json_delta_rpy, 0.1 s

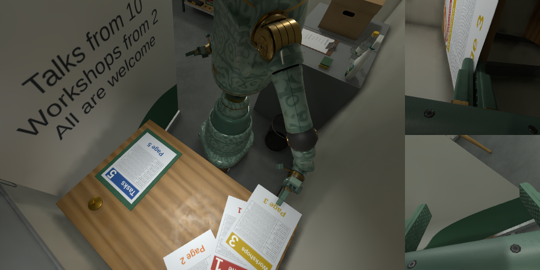R 161 -410 35, 79 -41 -45, -61 -59 -53, 110. L 49 627 7, 80 55 -25, -21 -15 -97, 2. Base. Camera 419 674 861, -15 -48 -87, -96 29 1

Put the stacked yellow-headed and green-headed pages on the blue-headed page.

{"left": {"position": {"x": 7.3, "y": -5.5, "z": 12.7}, "grip": 0.00}}
